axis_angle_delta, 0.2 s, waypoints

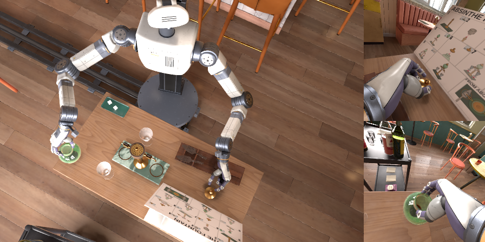R 671 -361 878, 20 21 -96, 72 -69 0, 47, tips 15 15 124, 24 77 125, 6 78 125, -10 41 62, -21 39 56. L 674 390 810, 69 -45 -57, -54 -84 0, 16, tips 15 -25 124, 15 -69 125, 7 -43 74, -10 -40 66, -22 -39 59. Base. Camera 987 220 2407, -36 -4 -93, -21 98 5

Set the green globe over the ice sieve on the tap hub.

right position: 0.0 0.0 0.9; gripper: 3.2; thumb: 0.3 3.6 -1.0; index: -0.2 -1.9 -0.4; middle: 0.0 -1.9 -0.6; ring: 0.0 0.0 -0.3; little: 0.0 0.0 -0.1
left position: 0.0 0.0 0.0; gripper: 1.6; thumb: 0.0 0.0 0.0; index: 0.0 0.0 0.0; ring: 0.0 0.0 0.0; little: 0.0 0.0 0.0
